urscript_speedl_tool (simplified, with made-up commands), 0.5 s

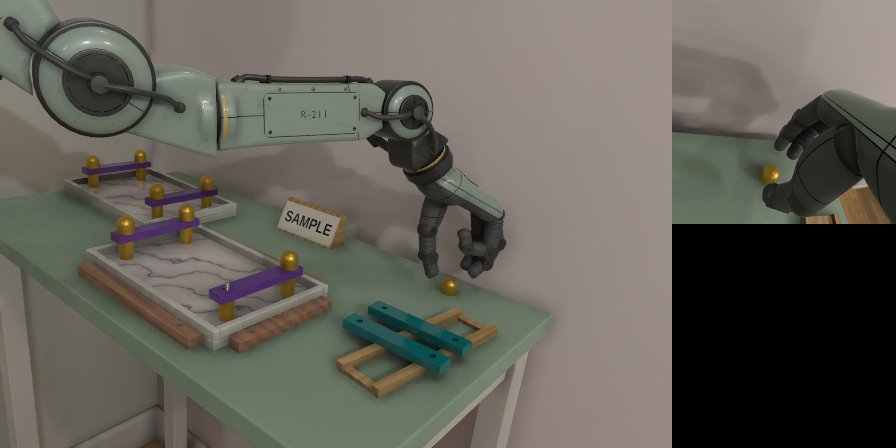R 200 319 764, 2 100 4, 95 -4 30, 44, tips 19 25 149, 30 87 150, 8 87 150, -13 49 80. Camera 1228, 3 33 94, 100 -9 0

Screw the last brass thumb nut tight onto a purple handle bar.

speedl(in_tool([-0.001, -0.002, 0.048, 0.00, 0.00, 0.00]), a=5)
rq_move(201)
set_thumb([0.000, 0.024, 0.000])
set_index([0.000, -0.024, 0.000])
set_middle([0.001, -0.022, -0.001])
set_ring([0.000, 0.000, 0.000])
